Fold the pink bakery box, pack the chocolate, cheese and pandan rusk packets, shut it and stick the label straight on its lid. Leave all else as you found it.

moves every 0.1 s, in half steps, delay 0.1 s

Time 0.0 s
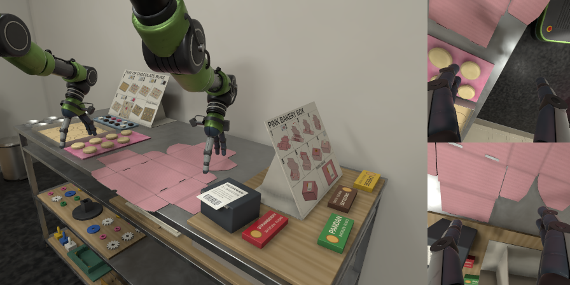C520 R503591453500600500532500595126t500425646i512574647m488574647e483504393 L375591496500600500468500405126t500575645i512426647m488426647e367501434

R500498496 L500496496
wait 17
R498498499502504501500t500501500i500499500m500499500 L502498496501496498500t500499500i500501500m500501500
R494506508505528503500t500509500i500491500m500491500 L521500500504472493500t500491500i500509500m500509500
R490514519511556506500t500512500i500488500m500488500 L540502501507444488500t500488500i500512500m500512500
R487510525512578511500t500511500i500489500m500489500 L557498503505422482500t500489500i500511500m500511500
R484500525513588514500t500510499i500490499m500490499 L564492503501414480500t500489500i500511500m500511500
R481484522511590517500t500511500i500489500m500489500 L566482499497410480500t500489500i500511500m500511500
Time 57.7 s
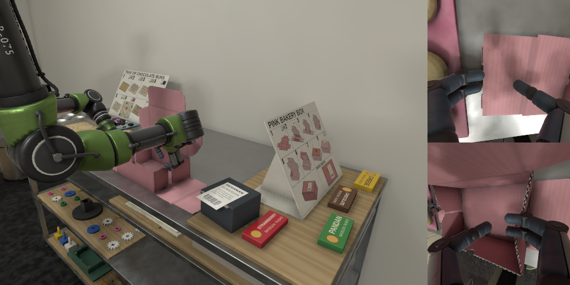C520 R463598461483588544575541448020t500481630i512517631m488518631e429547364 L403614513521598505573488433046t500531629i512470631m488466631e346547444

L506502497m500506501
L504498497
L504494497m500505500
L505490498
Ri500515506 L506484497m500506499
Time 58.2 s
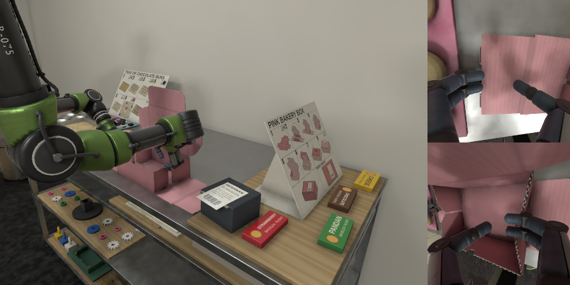C520 R463598461483588544575541447020t500481630i512517631m488518631e429547363 L404614512521598504573487433045t500531629i512470631m488468632e346547444

L508474493m500506498
L512466491m500507498
L515460490m500506498
R499522497 L517458486m500506498
L516464488m500507497
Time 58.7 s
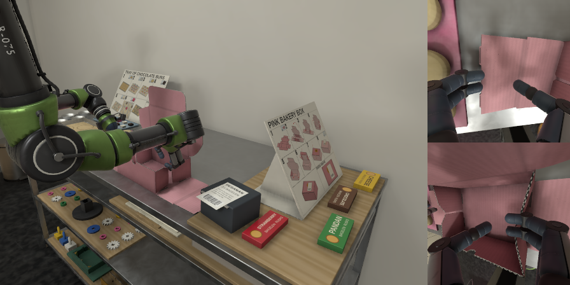C520 R463598461483588544575541448020t500481630i512518631m488518631e429547364 L405608512522598504573487433045t500531629i512470631m488467632e345547443

L513478489m500508497
Lm500509497
Lm500510497
hold
Ri500513506 Lm500511497
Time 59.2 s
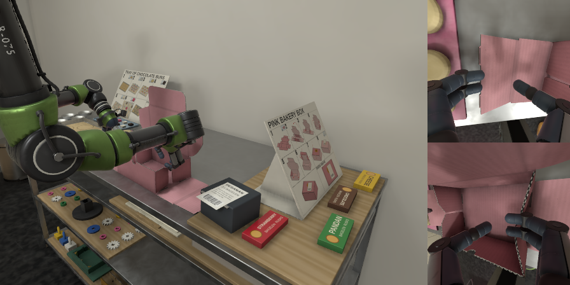C520 R463598461483588544575541448020t500481630i512518631m488518631e429547364 L406604510521598504573487433045t500531629i512470631m488467631e345547442

hold
Ri500513505m500504502 L507498495m500511497
L513488489m500511497
L522474480m500511497
L530468473
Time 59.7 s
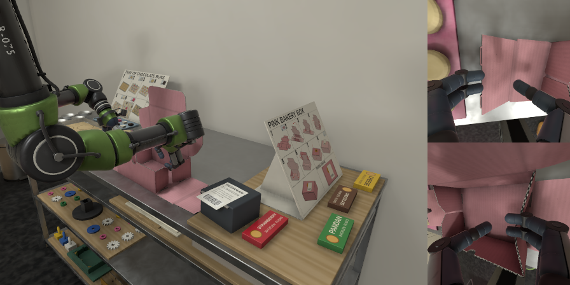C520 R463598461483588544575541448020t500481630i512518631m488518631e429547364 L407603510521598504573487433044t500531629i512470631m488469630e345547442

L539468466m500511498
L542474464
L543480462
R499524497 L532490470m500505501
Lm500501502
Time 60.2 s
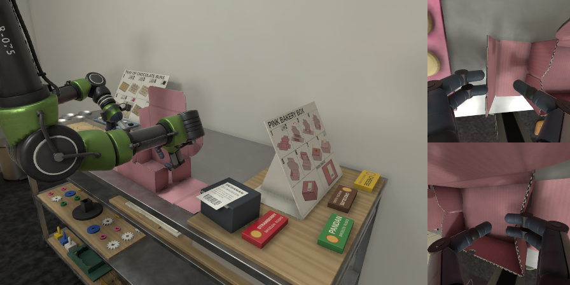C520 R463598461483588544575541448020t500481630i512518631m488518630e429547364 L414596504521598505573487432040t500531629i512470631m488478627e345547440

Lm500498503
Lm500496504
Lm500495504
Rm500505503 Lm500494504
Lm500494504
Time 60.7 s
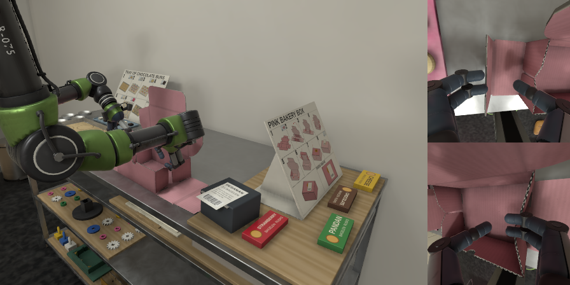C520 R463598461483588544575541448020t500481630i512517630m488518630e429547364 L415596503521598504573487433041t500531629i512470631m488476629e345547439

Lm500494504
Ri500514506 L495502504m500494503
L482490517m500495503
L460486536m500498501
L440504556m500501499
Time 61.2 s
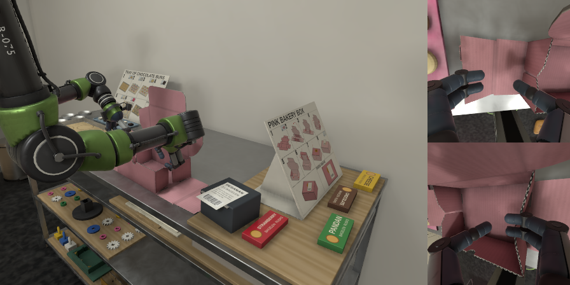C520 R463598461483588544575541448020t500481630i512517630m488517630e429547364 L413595504521598504573487433045t500531629i512470631m488468632e345547439

Rm500506503 L434540560m500502498
L448580547
L474598523
L505592496496500498500
L527568476494502494500
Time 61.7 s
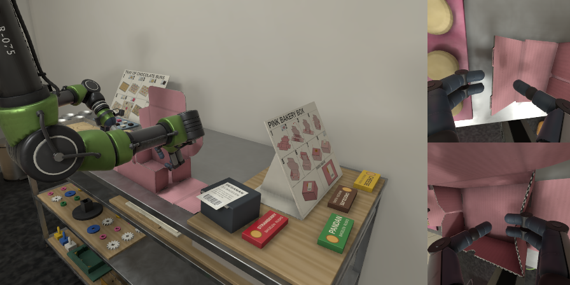C520 R463598461483588544575541448020t500481630i512517631m488518630e429547364 L403606513522597503573486433044t500531629i512470631m488470631e345547444

Ri500514507 L543536462493502492500
L549510456495502493500
L551490455
L547474459498500499500
L541454465503498504500
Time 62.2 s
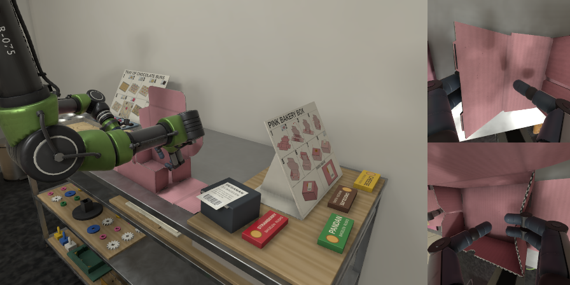C520 R463598461483588544575541448020t500481630i512517631m488518630e429547364 L411612505526597500571481433044t500531629i512470631m488470631e346547442

L537438470
L537430470503500504500
Rm500506504 L540430467
L546434461
Ri500515506 L550442457500500500500
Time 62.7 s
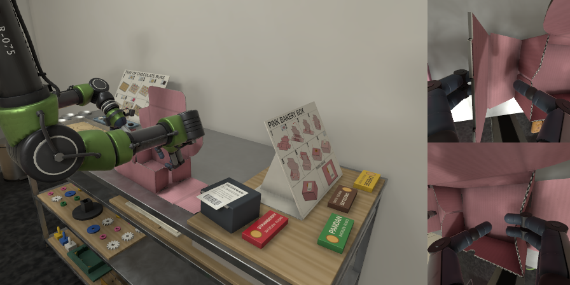C520 R463598461483588544575541448020t500481630i512517631m488518631e429547364 L419599499524597501572483433045t500531629i512469631m488469631e345547439

L557450453i500502499
L561460449m500501500
Ri500515506 L563470445
L547484459503500499500m500502500
Rm500507503 L502498501507498499500i500500501
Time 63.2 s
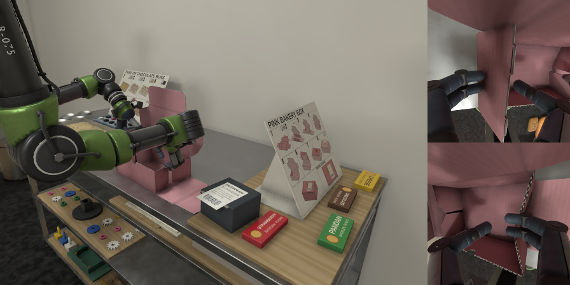C520 R463598461483588544575541448020t500481630i512517631m488518631e429547364 L430590489524597502572484433045t500531629i512471630m488468631e346547437

L455506542510498498500m500503499
L426500567510498498500i500499500
L417484574509500496500m500503500
L419460575510500494500m500502500
L422444574512500491500m500500501
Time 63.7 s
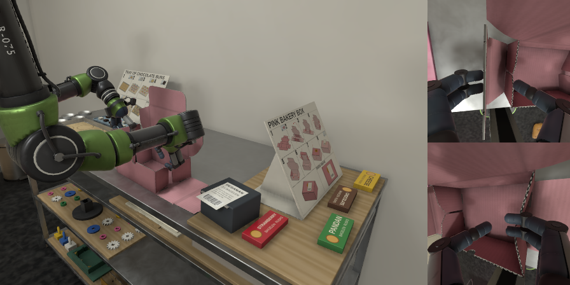C520 R463598461483588544575541448020t500481630i512517631m488518631e429547364 L421588498525596508572486432044t500531629i512470630m488471630e344548436

Ri500516505 L422436574515500490500m500499500
L430442567515500490500
L455462546
hold
L496494507503500499500
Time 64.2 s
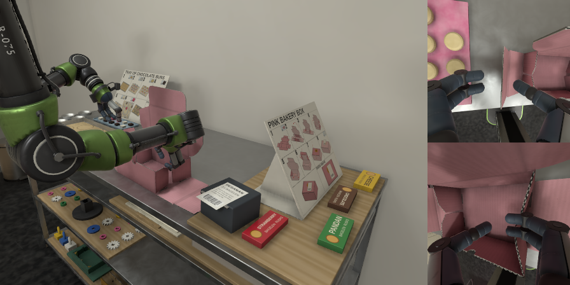C520 R463598461483588544575541448020t500481630i512518631m488518631e429547364 L407578511532593516571487431044t500531629i512470630m488470631e343548437

Ri500514506
hold
L499502502
L481522519
L454546539498498499500
